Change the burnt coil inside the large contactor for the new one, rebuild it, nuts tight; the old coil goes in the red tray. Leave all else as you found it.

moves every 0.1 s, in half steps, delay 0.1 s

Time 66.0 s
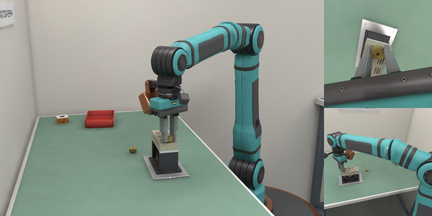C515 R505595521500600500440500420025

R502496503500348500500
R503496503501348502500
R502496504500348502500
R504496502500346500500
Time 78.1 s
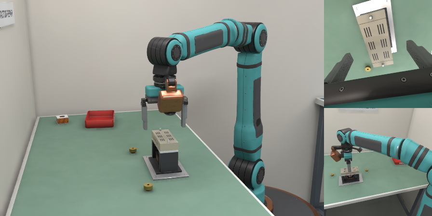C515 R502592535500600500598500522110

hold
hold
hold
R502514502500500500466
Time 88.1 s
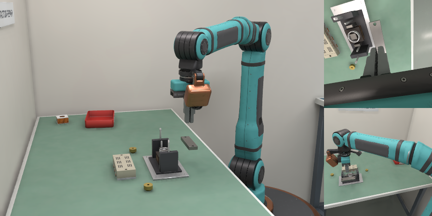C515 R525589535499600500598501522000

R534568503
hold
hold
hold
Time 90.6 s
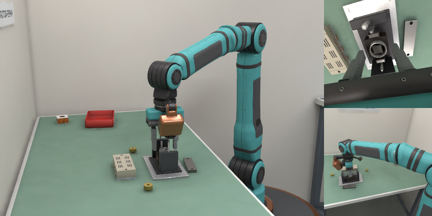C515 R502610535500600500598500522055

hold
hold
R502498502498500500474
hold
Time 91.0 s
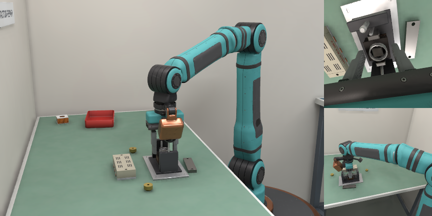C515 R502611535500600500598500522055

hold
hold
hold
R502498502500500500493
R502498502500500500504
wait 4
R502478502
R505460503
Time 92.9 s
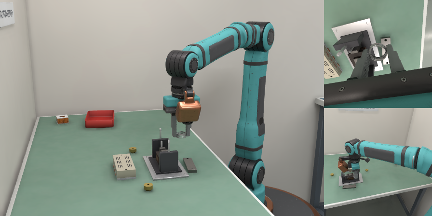C515 R519603551500600499598500522035

R549598546
R527596526
R512574511
R505552505
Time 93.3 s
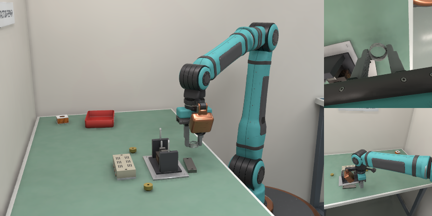C515 R527617558500600500598500522035

R503528503
hold
hold
hold
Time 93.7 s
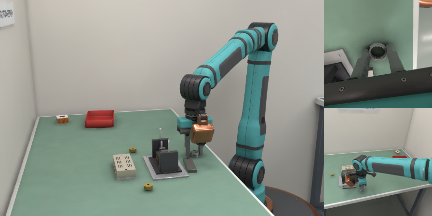C515 R527622559500600500598500522035

R502500500500500500516
hold
hold
hold
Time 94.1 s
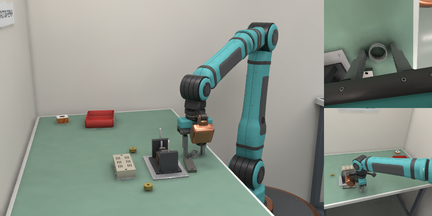C515 R527623559500600500598500522051

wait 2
R500472500
R498444500
R493410494
R483388484
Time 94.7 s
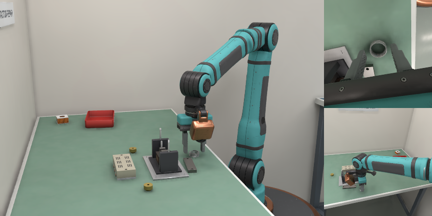C515 R527616558500600500598500522051

R463386465
R442400446
R422432428
R408462414500500500518
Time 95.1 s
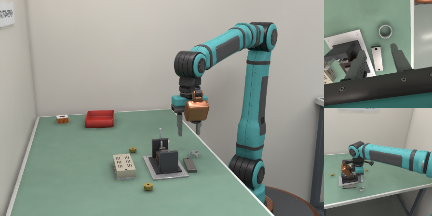C515 R519600551500600500598500521051

R403490409
R405512412
R428532435
R457544462
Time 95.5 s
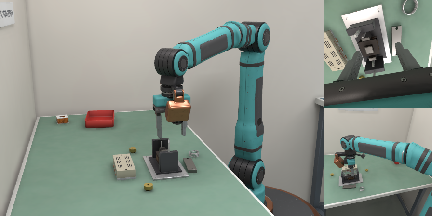C515 R504600537501600500598499522069

R483536486
hold
R500508500
hold
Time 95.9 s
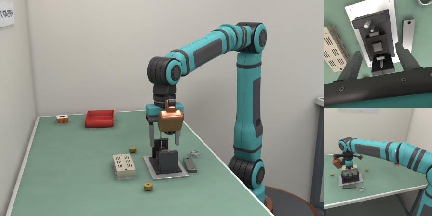C515 R502605535500600500598500522069

hold
hold
R502516502
R502534502
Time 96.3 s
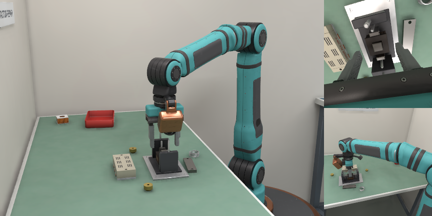C515 R502606535500600500598500522069

R502544502
R502540502
R502526502
hold
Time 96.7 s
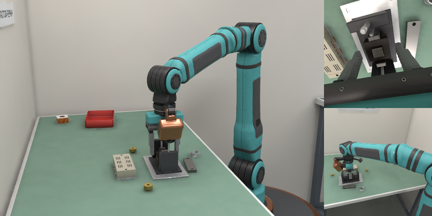C515 R502613535500600500598500522069

hold
hold
R502498500500500500472
hold
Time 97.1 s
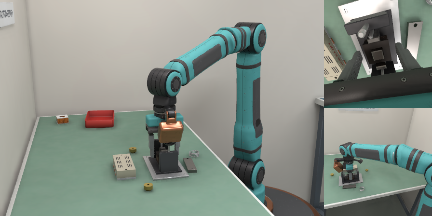C515 R502613535500600500598500522058

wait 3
R502496502500500500492
hold
hold
R502478502
R502458502
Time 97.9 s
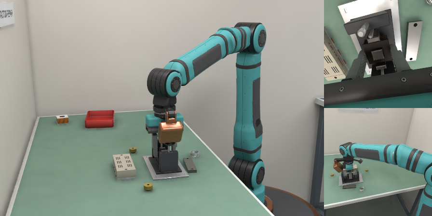C515 R502613535500600500598500522048

R502440502
R502432502
R502430502
R502428502
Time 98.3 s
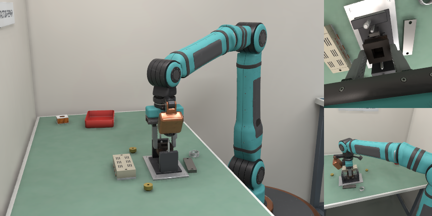C515 R502604535500600500598500522048

R502428502
R499426506
R486422528
R472422555
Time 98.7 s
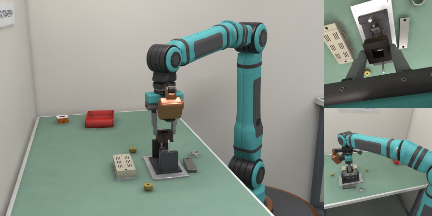C515 R501593536500600500598500522048

R452436588
R441456610
R432476622
R429488628
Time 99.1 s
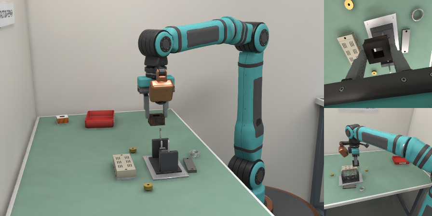C515 R492585551501600499598499522048

R429494630502500502500
R428496632
R428498632
R428498632
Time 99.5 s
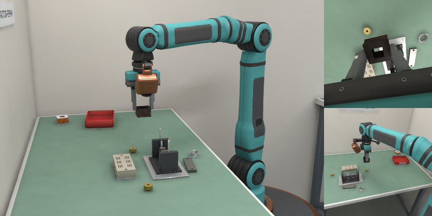C515 R481584571500600499598500522048

R428498632
R428498632
R428498632
R426498631
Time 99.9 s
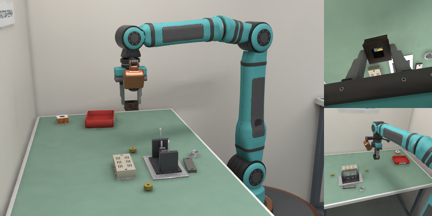C515 R469584591500600499598500522048

R426498631
R426500631
R426500631
R428498632
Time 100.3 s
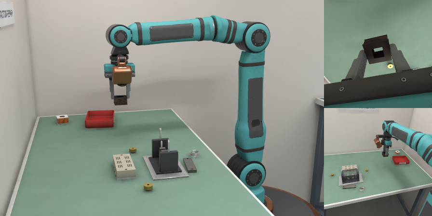C515 R457584612500600499598500522048

R428498632
R429498630
R426498629
R426502629
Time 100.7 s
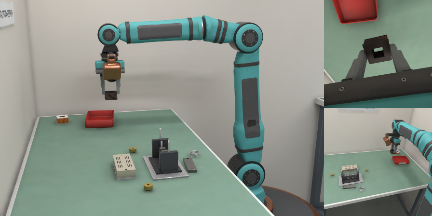C515 R446584632500600499598500522048

R429518626
R433540618
R446572597
R460598571
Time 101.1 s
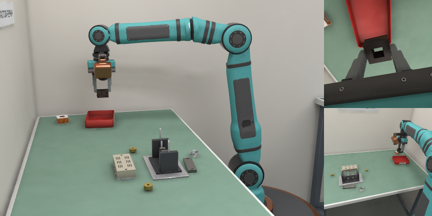C515 R435589651500600499598500522048

R478602542
R489590520
R499558506
R502530500
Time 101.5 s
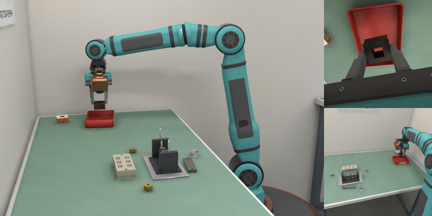C515 R432604656500600500598500522048

hold
hold
hold
hold
hold
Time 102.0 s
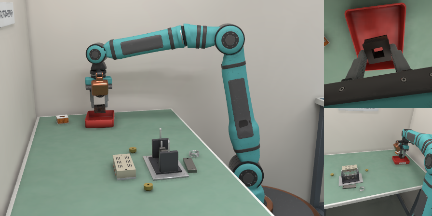C515 R432606656500600500598500522048

hold
R501496496
hold
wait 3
R502514500
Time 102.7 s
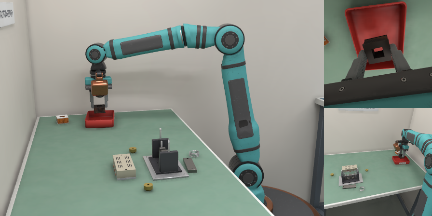C515 R432606656500600500598500522048

R502532500
R502548500
R502550498
R502544498
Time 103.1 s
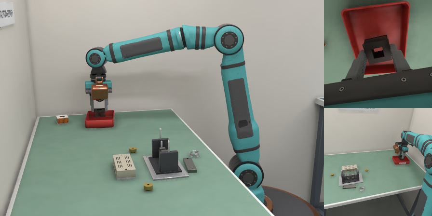C515 R432612656500600500598500522048

R502532498
R502518500
hold
hold
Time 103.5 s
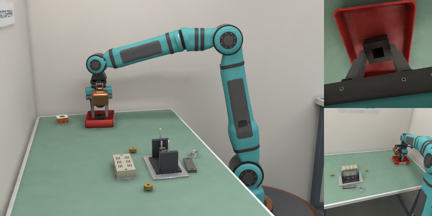C515 R432617656500600500598500522048

hold
R502498498500500500516
hold
hold
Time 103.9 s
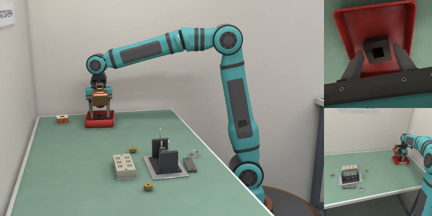C515 R432617656500600500598500522064

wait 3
R500474500500498500500
R492452500
R467430501500494500500
R436424500500490500500
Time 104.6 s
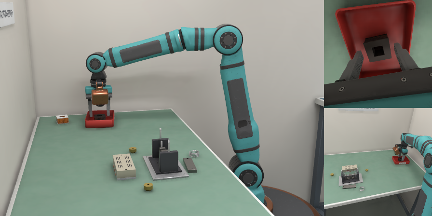C515 R431613656500600500597500522064

R405440501500486500500
R385460500500484500505
R373480501502484501500
R368492503502484501500
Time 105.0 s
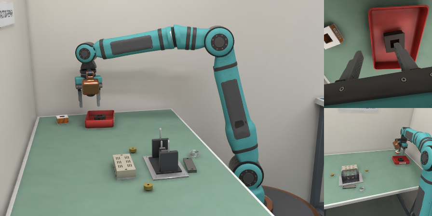C515 R416604656500600500596500529069

R367506502502484501500
R377518502499486502500
R410534501499490502500
R448544501499494502500
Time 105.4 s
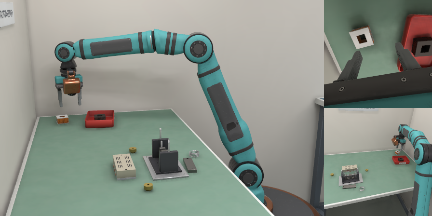C515 R395605657500600500593500537069

R478534500
R494520498
hold
hold
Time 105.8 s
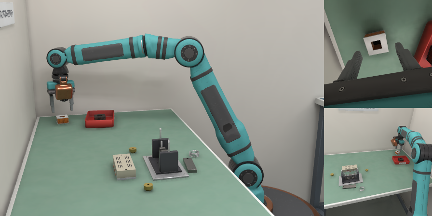C515 R391611657500600500592500539069

R503498499
hold
R500506500
R497522501
R497534503
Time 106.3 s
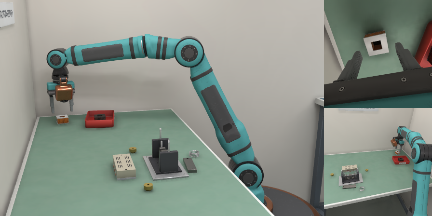C515 R390612657500600500592500539069

R497538503
R499530502
hold
R503506499
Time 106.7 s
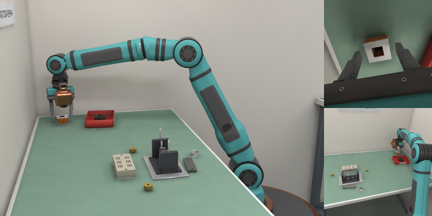C515 R390618657500600500592500539069

hold
hold
R503498499500500500472
hold
hold
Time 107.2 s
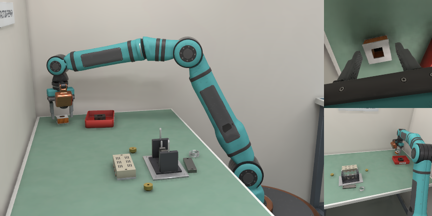C515 R390618657500600500592500539048

hold
hold
R501496498500500500492
hold
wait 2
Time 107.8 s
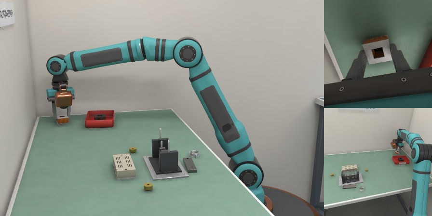C515 R390618657500600500592500539048

R503472499
R503442499
R506404496
R510380491500502500500
R519364482
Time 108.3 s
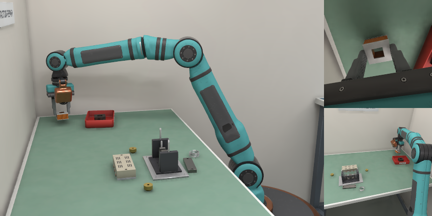C515 R390609657500600500592500539048

R528362470500504500500
R546376452
R562396434500504500500
R577430415500504500500
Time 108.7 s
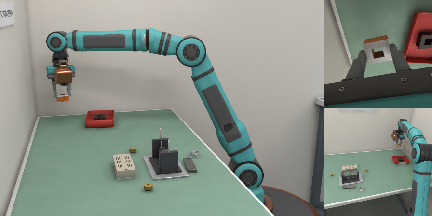C515 R395589652500600500593500537048

R588458404500504500500
R596482398500504500500
R598492394500504500500
R600496394500504500500
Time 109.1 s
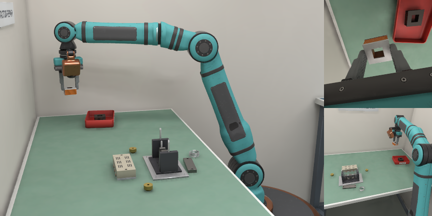C515 R408582637500600500594500535048

R599496394500504500500
R599496393500504500500
R599496395498504499500
R599496395498504499500
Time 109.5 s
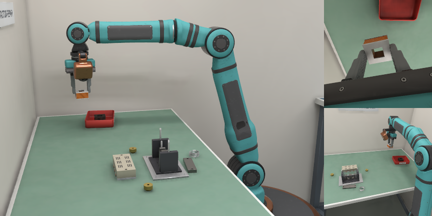C515 R424582620500600501594500533048

R600496395498504499500
R599496394498504499500
R600496394498504499500
R599496396500504500500
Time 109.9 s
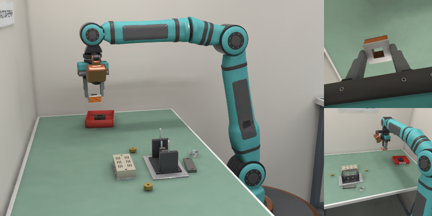C515 R439582603500600500595500531048

R599496395500504500500
R598496394500504500500
R599496395498504499500
R598496396498504499500
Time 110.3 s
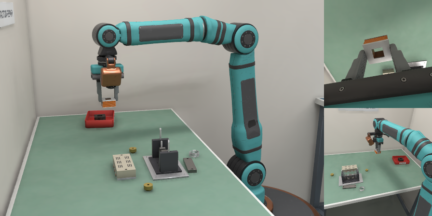C515 R455582586499600501596500529048

R599496396498504499500
R599496395498504499500
R600496395498504499500
R598496394498504499500
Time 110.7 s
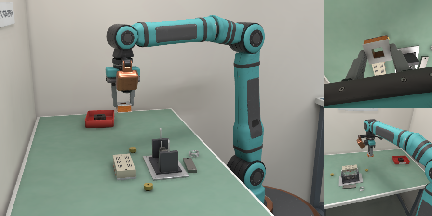C515 R470582569499600501596500527048

R598496396498504499500
R598498396498504499500
R599500397499504498500
R596514398499504498500
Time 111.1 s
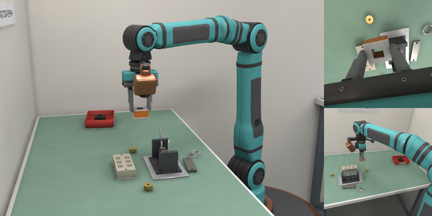C515 R486582552499600500597501524048

R589534405
R572564423500504500500
R552588444
R532594468
